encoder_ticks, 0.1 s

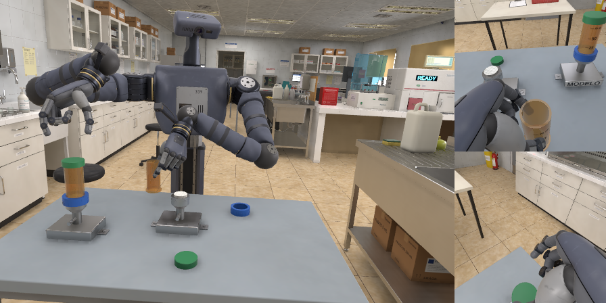R joints 83 54 -66 109 44 -104 122, 601 -318 262, 47 16 -87, 32 -95 -1, 47, tips 15 5 123, 15 89 124, 6 43 74, -10 40 66, -21 39 59. L joints 49 8 -70 120 14 -94 100, 426 -127 105, 6 -51 -86, -99 -10 -1, 22, tips 15 -22 124, 15 -72 125, 6 -45 63, -10 -43 56, -22 -42 51. Torso joints 690. Base. Camera 1373 -81 408, -95 18 -24, 17 98 5
2996,2666,1295,3293,2554,859,3438,47,15,5,123,15,89,124,6,43,74,-10,40,66,-21,39,59,2602,2144,1249,3415,2208,978,3184,22,15,-22,124,15,-72,125,6,-45,63,-10,-43,56,-22,-42,51,690,0,0,2048

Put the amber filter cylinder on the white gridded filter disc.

2996,2666,1295,3293,2554,859,3438,47,15,4,123,15,89,124,6,44,73,-10,40,66,-22,40,59,2660,2167,1319,3422,2317,982,3125,7,17,-45,118,18,-49,119,6,-45,63,-10,-44,55,-21,-41,51,690,0,0,2048
